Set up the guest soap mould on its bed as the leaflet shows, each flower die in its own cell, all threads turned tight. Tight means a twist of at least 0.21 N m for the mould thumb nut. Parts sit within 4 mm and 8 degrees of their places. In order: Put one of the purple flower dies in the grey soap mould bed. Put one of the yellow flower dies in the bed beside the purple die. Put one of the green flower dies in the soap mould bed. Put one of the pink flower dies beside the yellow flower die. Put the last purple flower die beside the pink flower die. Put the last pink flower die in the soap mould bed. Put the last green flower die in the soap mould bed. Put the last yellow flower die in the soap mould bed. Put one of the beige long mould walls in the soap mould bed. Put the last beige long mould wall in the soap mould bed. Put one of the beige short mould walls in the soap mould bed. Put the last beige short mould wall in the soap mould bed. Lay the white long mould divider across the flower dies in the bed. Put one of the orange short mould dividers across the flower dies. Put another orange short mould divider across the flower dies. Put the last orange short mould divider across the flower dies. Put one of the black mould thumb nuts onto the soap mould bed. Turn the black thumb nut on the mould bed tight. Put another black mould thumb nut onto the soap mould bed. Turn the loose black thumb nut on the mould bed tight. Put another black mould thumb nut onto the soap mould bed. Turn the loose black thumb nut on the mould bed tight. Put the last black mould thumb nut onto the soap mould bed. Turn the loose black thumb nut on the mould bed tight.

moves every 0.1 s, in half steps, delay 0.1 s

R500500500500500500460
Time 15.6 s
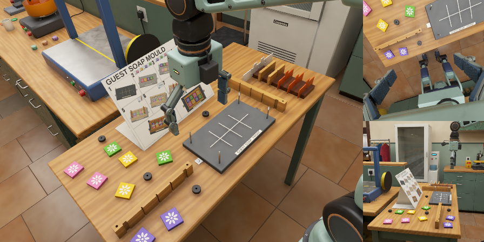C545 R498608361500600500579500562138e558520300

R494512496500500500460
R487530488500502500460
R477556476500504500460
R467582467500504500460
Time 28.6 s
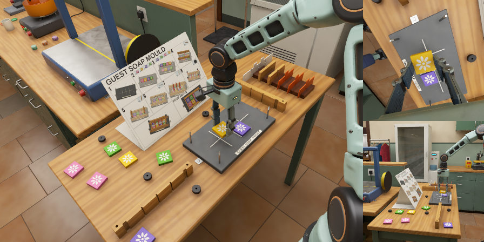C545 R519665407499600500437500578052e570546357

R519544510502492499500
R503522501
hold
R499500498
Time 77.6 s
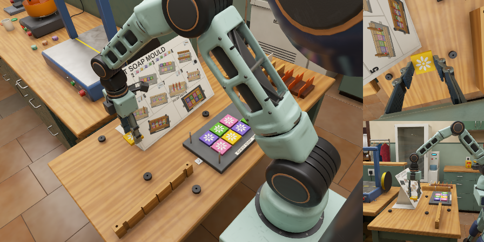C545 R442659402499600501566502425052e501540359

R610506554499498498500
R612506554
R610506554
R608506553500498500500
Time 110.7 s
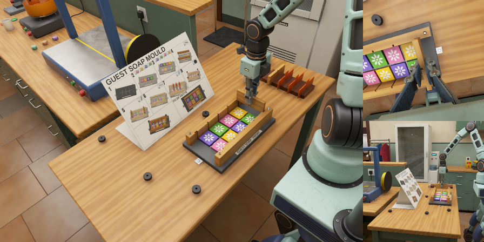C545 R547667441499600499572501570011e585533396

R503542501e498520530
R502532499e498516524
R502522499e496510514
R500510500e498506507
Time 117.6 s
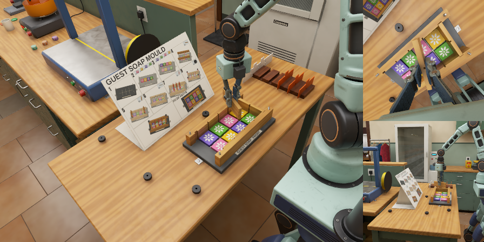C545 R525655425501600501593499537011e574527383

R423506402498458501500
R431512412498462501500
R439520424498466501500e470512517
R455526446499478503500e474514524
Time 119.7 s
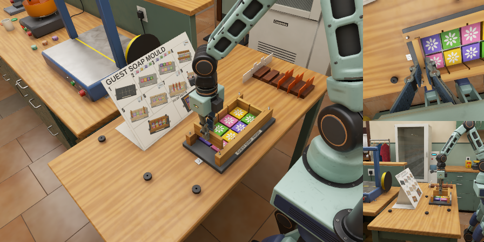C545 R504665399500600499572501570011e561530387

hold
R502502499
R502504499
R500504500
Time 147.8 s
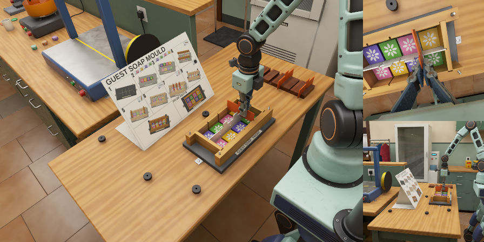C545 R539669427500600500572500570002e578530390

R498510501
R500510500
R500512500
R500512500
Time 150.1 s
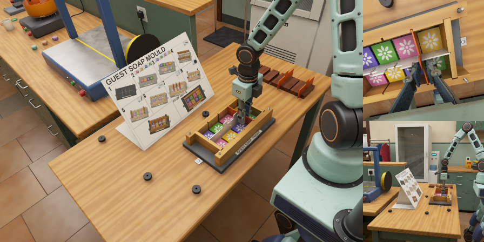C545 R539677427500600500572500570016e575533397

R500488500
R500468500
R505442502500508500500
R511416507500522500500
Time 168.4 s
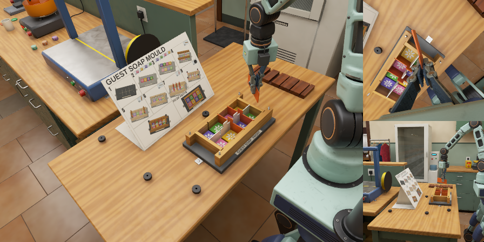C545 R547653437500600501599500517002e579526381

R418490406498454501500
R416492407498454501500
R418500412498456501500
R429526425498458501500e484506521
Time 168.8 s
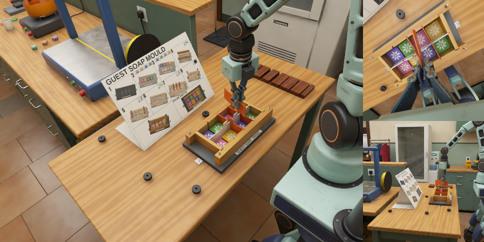C545 R528651417501600501587499550002e574523371

R446550443498462501500
R468554471497476503500
R487546488499486503500
R497524497
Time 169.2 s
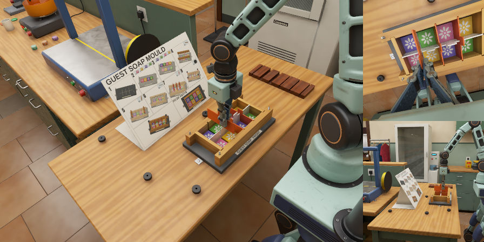C545 R519659407501600500573499568002e570525378

R500506500
hold
hold
R500508500
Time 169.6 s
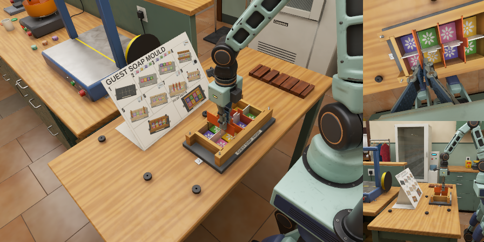C545 R518663407500600501572499570002e569526381

R500514500
R500514500
R500512500
hold
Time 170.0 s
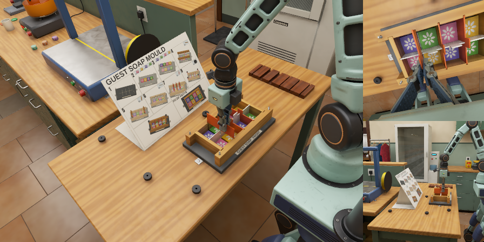C545 R518665407500600501572500570002e568527383

R503502501
hold
hold
hold
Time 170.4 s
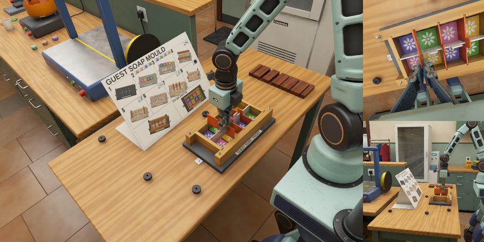C545 R519666407500600501572500570002e567527383

R500502500
R498504501
R497504499
R500502500
hold
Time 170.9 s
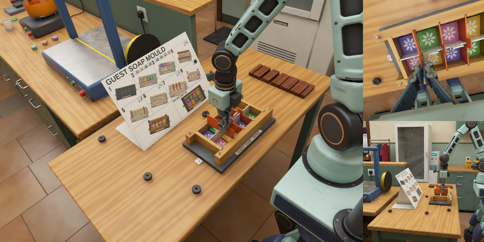C545 R518666407500600501572499570002e567528384

R500500500
hold
hold
hold
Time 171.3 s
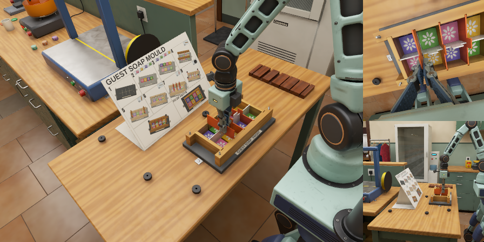C545 R518666407500600501572499570002e567528384

hold
R500506500
R500510500
R500512500
R500512500
R500512500
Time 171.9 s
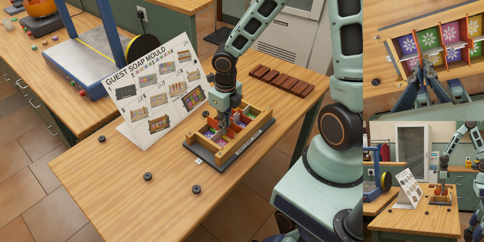C545 R518668407500600501572499570002e566528385

R500510500
R500510500
R500510500
R500512500
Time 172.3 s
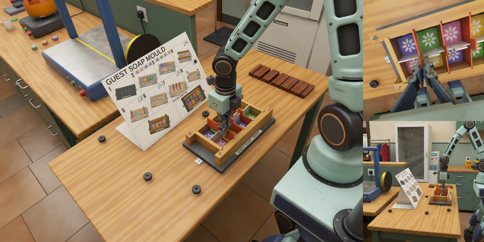C545 R518670407500600501572500570002e565530387

R500512500
R500510500
R500508500
R500510500
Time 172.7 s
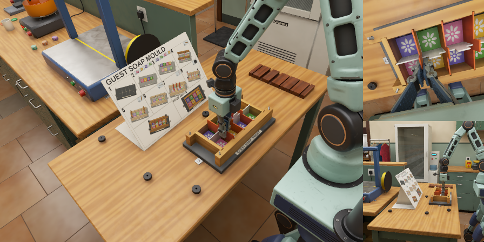C545 R518673407500600501572500570002e563531389

R500512500
R500510500
R499510498
R499510498
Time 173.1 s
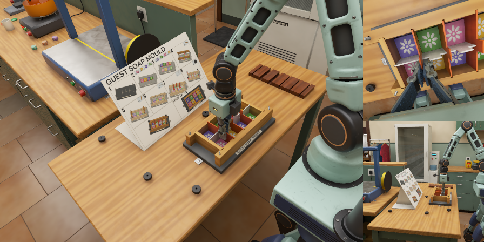C545 R518675407500600501572500570002e562532390

R500506500
R500500500
hold
hold
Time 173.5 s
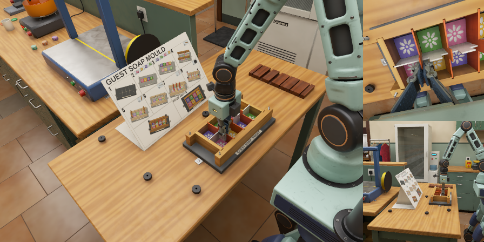C545 R518676407500600500572500570002e561532391

hold
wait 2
R500500500500500500510
hold
hold
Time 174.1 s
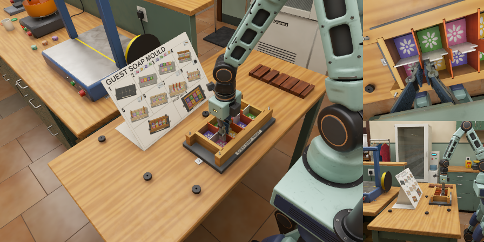C545 R518676407500600501572500570011e561532391

hold
hold
R500488500
R500468500
R498440501500498500500
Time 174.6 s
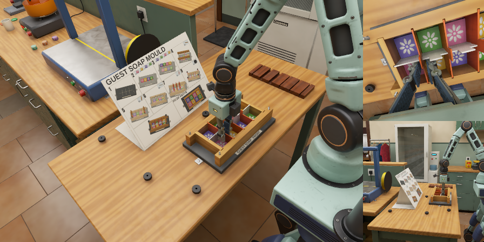C545 R518675407500600501572500570016e562532390

R497416499500496500536
R484420472500480500500
R463444430498456501500
R447470404497442499500
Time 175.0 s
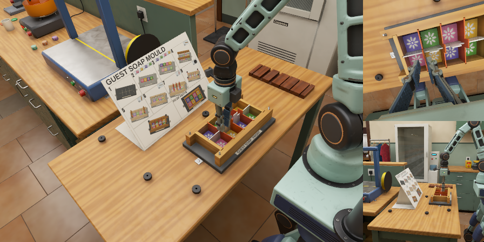C545 R517660404500600501566499575024e569525378

R442486395499438498500
R441494394500438500500
R441498392498438501500
R443512397498438501500e453518529
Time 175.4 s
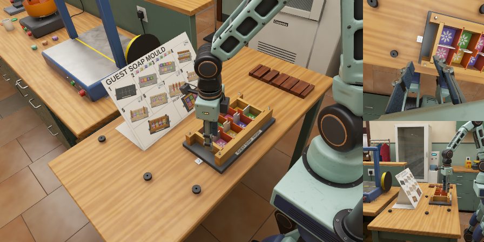C545 R504656383500600501527499596052e565524373

R447530404498438501500
R459554425498442501500
R478576455498450501500
R490576478498462501500
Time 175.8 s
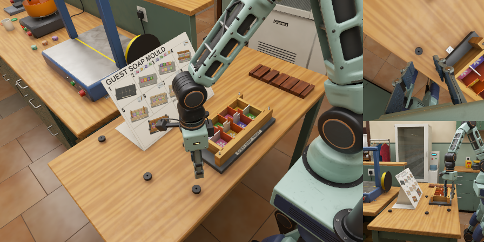C545 R492662363501600501481499598052e551530379

R497556492498480501500
R500530500498492501500
R501510502
hold
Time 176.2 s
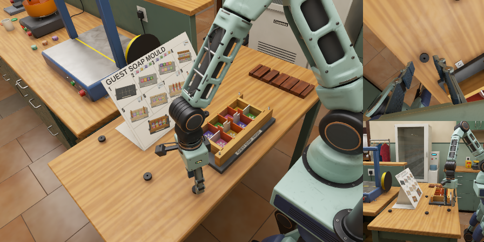C545 R491674360501600500463500593052e540537384

hold
R500504500
R501522502
R499540503
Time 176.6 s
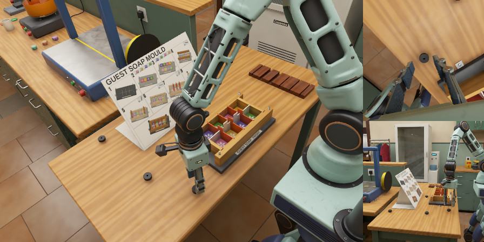C545 R491674360501600500462500593052e540537384

R499546503
R501540502
R500524500
R500512500501500502471
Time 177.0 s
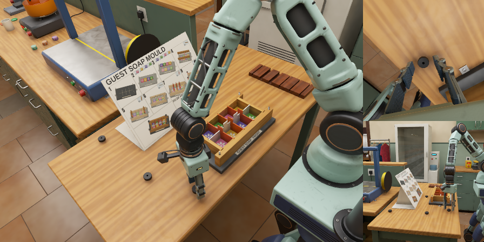C545 R491684361501600500462500593052e533542385

hold
R500502500
hold
hold
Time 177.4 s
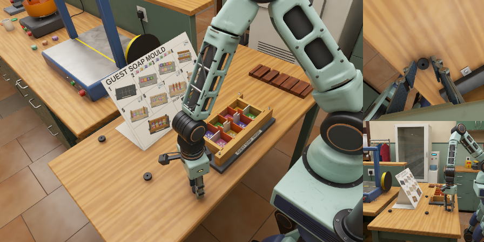C545 R491685361500600500463500593033e532542384

hold
hold
hold
R500482500500492500500
R503462501500480500500e531486515
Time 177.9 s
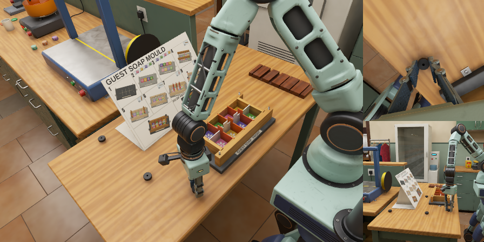C545 R491685361500600500462500593028e532542384

R506440506500470500500e552478520
R511426513500460500500
R525420529500452500500
R539422545499446498500
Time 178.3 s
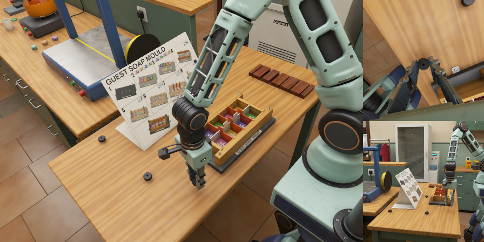C545 R492673362500600501443499582028e543537387

R554438562499444498500
R559460570500446500500
R558478569500450500500e585494523
R551496560500458500500
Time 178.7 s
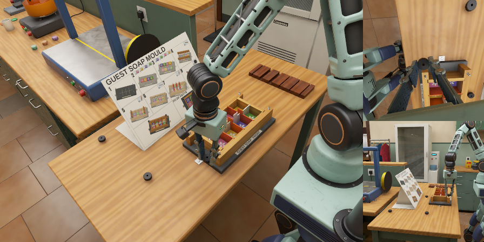C545 R503660374500600501415499552028e566530389

R533514539499468498500
R517524519501478497500
R506518506502488499500
hold
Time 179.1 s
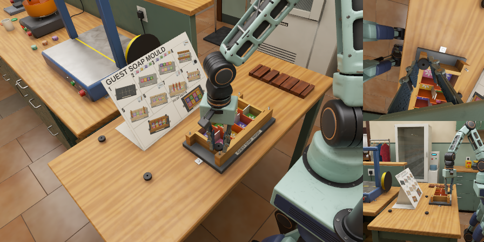C545 R512662383500600500404501529028e574532395

R500500500
hold
hold
R501504502
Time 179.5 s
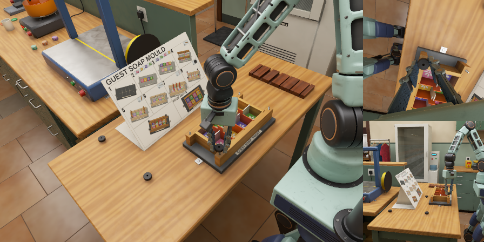C545 R512663383500600500404500527028e574532395

R503510501
R503512501
R503510501
R503510501
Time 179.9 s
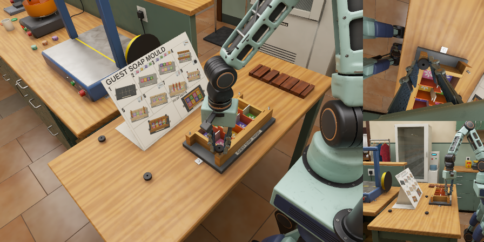C545 R512664384500600500404500527028e573533396

R502512499
R500512500
R500510500
hold
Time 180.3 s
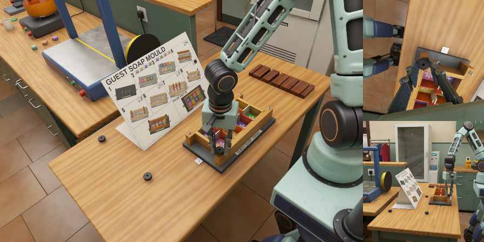C545 R512667384500600500404500527028e571534397

hold
R503500501502550499500
R503500501499600498500
R503500501499618498500
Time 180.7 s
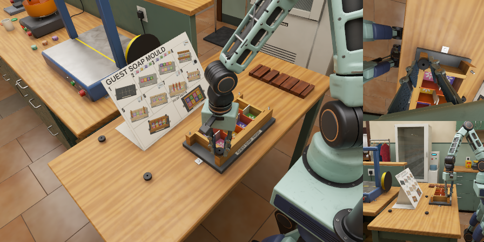C545 R512668384500600500409500541027e570533395

R503500501501618497500
R503502501501618497500e482486460
R503502501499618498500
R503502501499618498500
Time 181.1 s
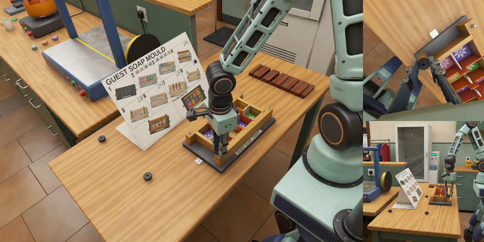C545 R512667384500600500475500597027e565528384

R503502501501616497500
R503502503501620497500
R503502503502616499500
R503502503502586499500
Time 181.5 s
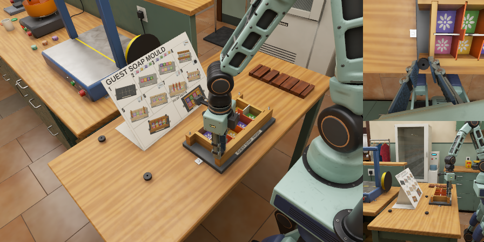C545 R512667383500600500559500580027e562526377

R503502503499556498500
R503502503499542498500
R503502503502540499500e497500499
R505502502502540499500
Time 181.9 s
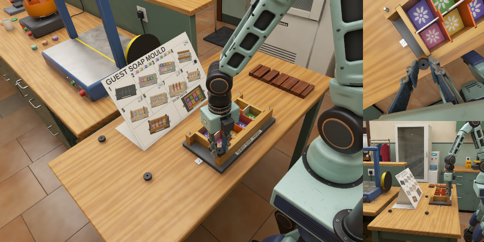C545 R512667383500600500589500545027e560525374

R505502502499544498500
R505502502499572498500
R505502502501602497500
R505504502501616497500
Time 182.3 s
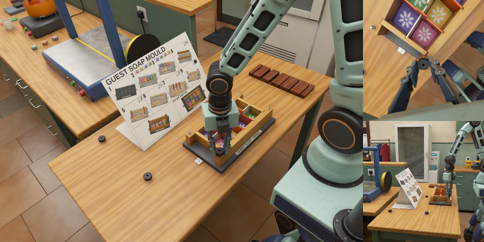C545 R512667383499600500600501502027e560525372

R505504502501604497511
R505504502501518497500
R505502502499430498500
R500500500500390500500
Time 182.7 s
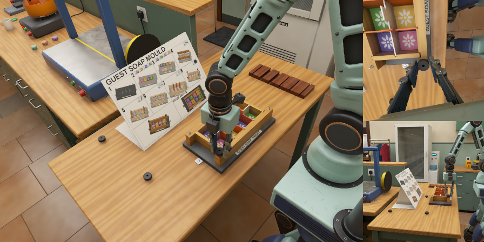C545 R512668384500600500585500448035e558525369

R500500500500384500500e511504524
R500500500500380500500
R498498501498384501500
R497500499498382501500
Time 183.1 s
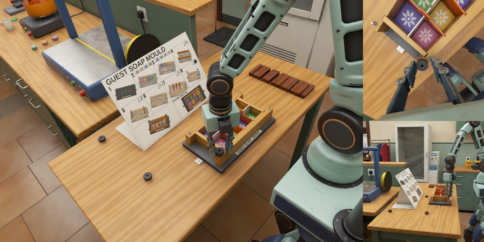C545 R512668384500600501595499531038e560526374

R498500501500382500500
R500500500500384500500
R499500498500382500500e515508535
R500500500500382500500
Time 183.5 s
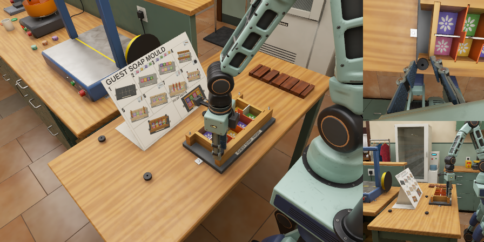C545 R512668384500600500535499594038e562527379

R500500500498384501500
R500498500498382501500
R500498500501384502500
R500500500501384502500e520522550
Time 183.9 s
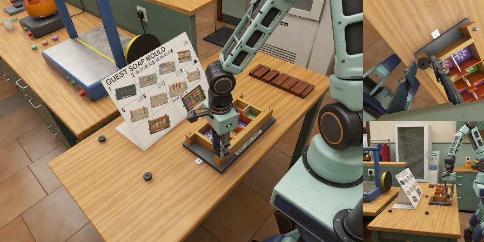C545 R512668384500600500448500585038e566529388

R500502500500384500500
R498500501500384500500
R498500501501384502500
R500500500501384502500e521542560
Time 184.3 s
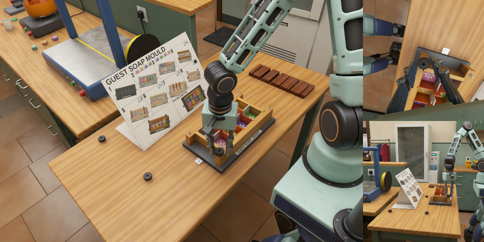C545 R512668384501600500401501512038e571535399

R500500500500382500500
R500500500500384500500
R500500500501400502485
R500500500500484500500
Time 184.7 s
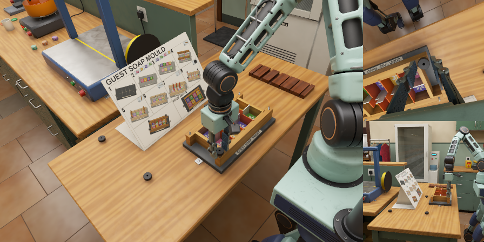C545 R512668384501600500428500430038e576545412

R500502500500570500500
R499502498500610500500e484458448
R503500501499618498500
R502502499499620498500
